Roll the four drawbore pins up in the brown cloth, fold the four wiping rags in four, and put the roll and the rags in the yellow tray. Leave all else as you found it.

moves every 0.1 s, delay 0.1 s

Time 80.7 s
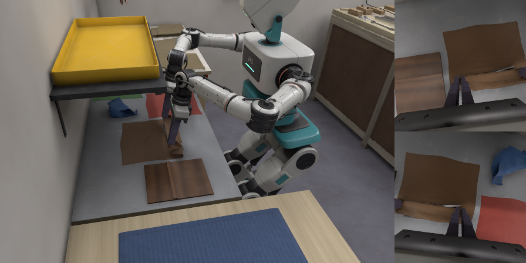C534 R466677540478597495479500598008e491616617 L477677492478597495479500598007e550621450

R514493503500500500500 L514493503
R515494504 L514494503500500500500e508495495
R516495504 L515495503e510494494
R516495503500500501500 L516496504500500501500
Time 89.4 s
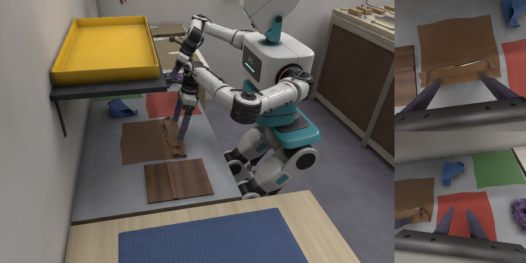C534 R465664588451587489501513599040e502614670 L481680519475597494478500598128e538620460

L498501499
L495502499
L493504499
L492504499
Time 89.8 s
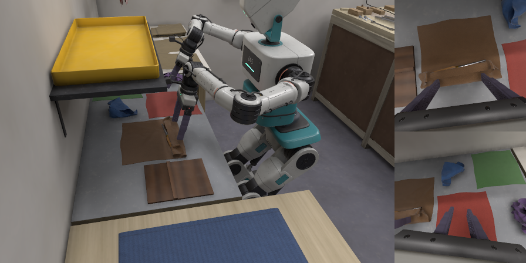C534 R465664588451587490502513599040e502614669 L480681518475597494478500598128e538620460

L492503498
L491501498
L491500498
L491500498
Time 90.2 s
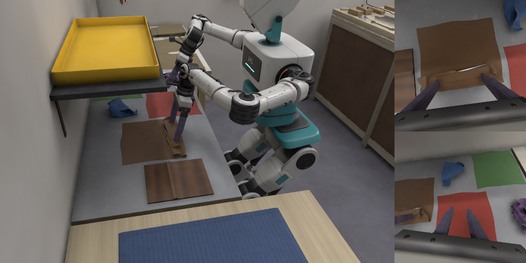C534 R465664588451587490502513599040e502614669 L477682518475597494478500598128e537621461

L491500498
L490500498
L490500498
L491500498
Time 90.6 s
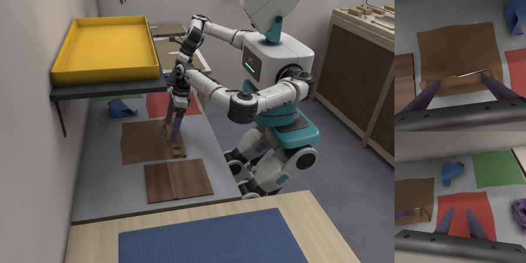C534 R465664588451587490502513599040e502614669 L472682517475597494478500598128e536621462

L491500498
L490500498
L490500498
L491500498
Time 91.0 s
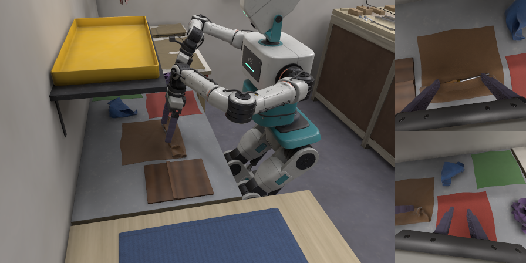C534 R465664588451587490502513599040e502614669 L469682516475597494478500598128e535622464

L491502498500500501500
L491504498
L491505499500500501500
L492505498
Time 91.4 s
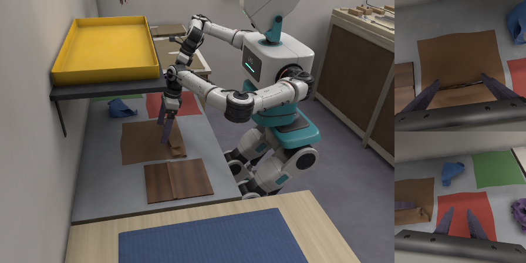C534 R465664588451587490502513599040e502614669 L464683515474596494478500598128e534622465

L493506498500500501500
L493506498
L495505499
L497504500
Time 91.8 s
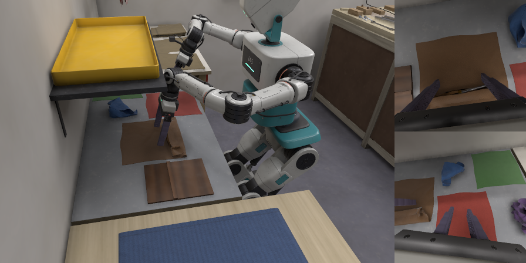C534 R465664588451587490501513599040e502614669 L461685514473596494478500598128e533624466

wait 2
L500500500
hold
R500500499500500500504 L500499500
R502501496498503498500 L501493500499500503500
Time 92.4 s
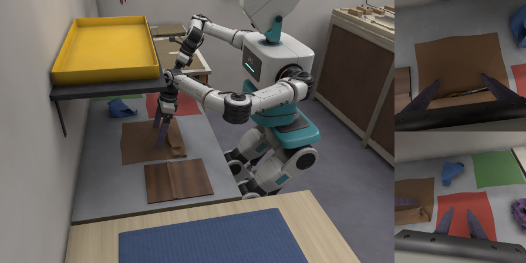C534 R465664588451587490502513599040e502614669 L460687514473596494478500598128e533624466

R505502492496506496513 L502486500499500506497
R508503488494508493500 L504481501498500509500e507489492
R510504484492511492511 L505480501498501509500e509488490
R512505483492512491500 L508484501498506506500
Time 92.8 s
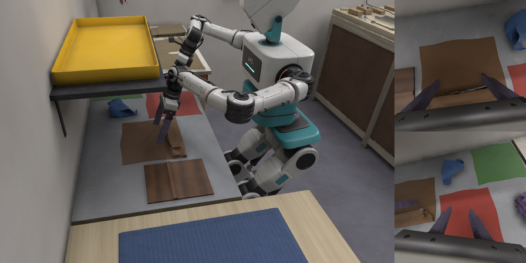C534 R467664585456589488510518598053e500614667 L461681514465593492478500598128e535622464

R513505482493512492505 L510489501499512501497
R514505481494511492500 L513493500499516498500
R515504481494511492506 L515494498498517497500
R516504481493512492500 L517495496498517497500
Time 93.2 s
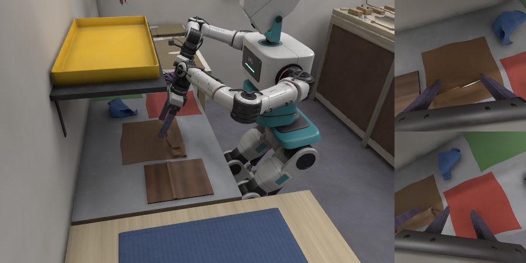C534 R473667577465593486530525592064e497615661 L465676515460592496494501600122e539619459

R517505480493512491505e495500487 L518496495499517497497
R516505480494512491500 L519496493499517496500
R515505480494511492505 L519497492498517496500
R514505481493511492500 L519498493498518497500
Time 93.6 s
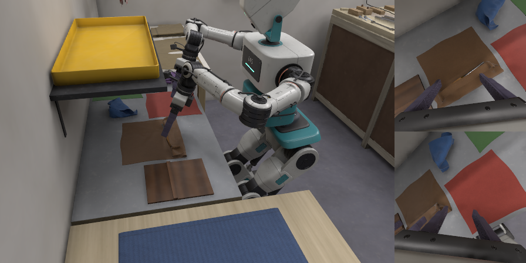C534 R479668569473595483548529583075e494615654 L472674513463593503517503598119e546619453

R512505482493512492505 L518499493498517497497
R510505482494512492500 L518499493499517497500
R508505483495511492504 L517500493499517497500
R506504484496511492500 L517501493500517498500e516500490
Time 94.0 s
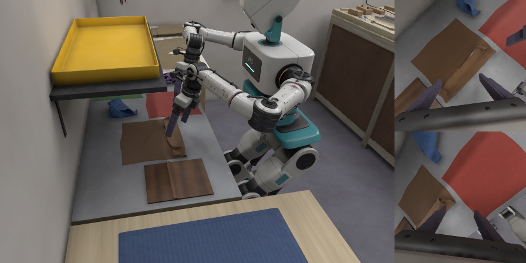C534 R485671560482596477567529568085e493618649 L481673509470595510546505589116e552620448

R505504484497510492505 L517501494501517499500
R505504484497510492500 L517501493501518499500
R505504484497510492504 L518503493501518499497
R505505485497510492500 L518504493502517500500
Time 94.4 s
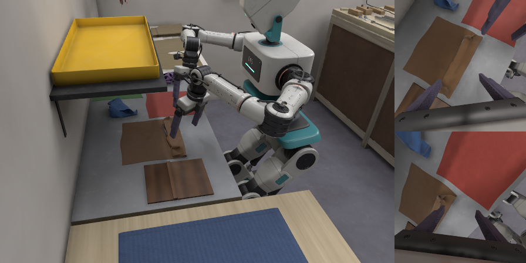C534 R488672554489596475579523557094e491620644 L488673507475595517565503576116e560621444

R505505486497510492504 L518504492502517500500
R504505487497510492500 L517505492502518500500
R504504487497510492504 L515505494501518499500
R504505489497510492500 L513506495501517499500
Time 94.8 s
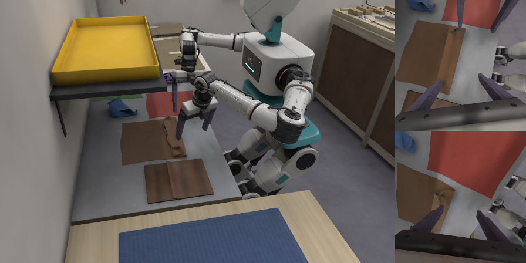C534 R490675547498596472590514541102e490623640 L497675503482595527585502553113e568624440

R503506492497510492504 L511506495502517500500
R502506494498510492500 L508507496502516500500
R501507496498509493500 L505507498501514500497
R500510498498505496500 L502509500500509500500
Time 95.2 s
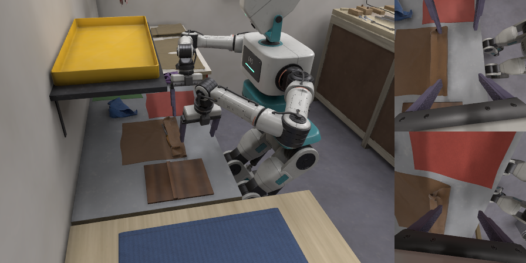C534 R491677543506595468597503526110e490626638 L501678501490594533596500529113e571626439

R499512500 L500511500e499500500
R499511500500500500500 L499510500
R499507500 L499507500
R500504500 L499504500
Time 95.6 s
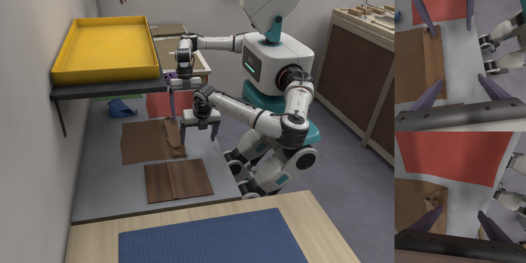C534 R491682542508594466598500521110e490629639 L502682501492594533598500521110e570627439

hold
R500500500
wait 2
R498500501 L499500498
R496500503 L497500495
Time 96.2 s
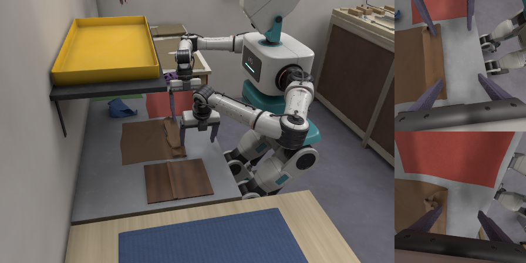C534 R491683542507594466598500521110e490630639 L501683501492594533598500521110e570627439

R494500504 L495500494
R493500503 L494500494
R492500501 L492500496
R491500499 L491500498
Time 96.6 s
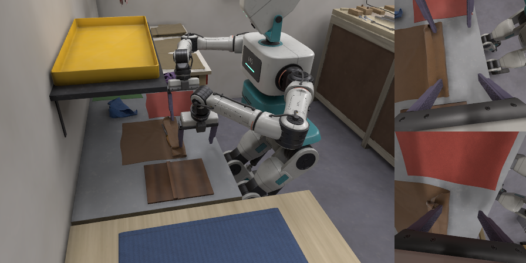C534 R489683543507594466598500521110e490630640 L500683498492594533598500522110e570627439

R491500498 L490501498
R491500498 L490501497
R490500498 L490500498
R489500498 L490499498
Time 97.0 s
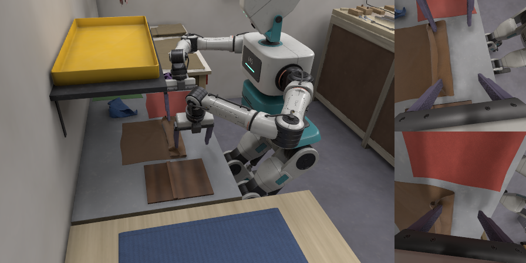C534 R485683543508594466598500521110e490630639 L495683497493594533598500521110e567627440

R490500498 L490500498
R490500497 L490500498500500500500
R489500497 L490500498
R489500498 L490500498
